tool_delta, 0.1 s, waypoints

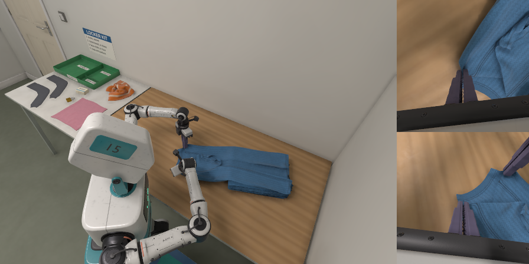R -101 1085 787, -27 83 50, 84 -5 54, 3. L -68 1089 975, 3 100 -4, 54 -5 -84, 4. Base. Camera 1129, 1 70 71, 100 -2 0

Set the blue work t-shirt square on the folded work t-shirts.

R491484486505500497497 L479511495504500495497 B499500500
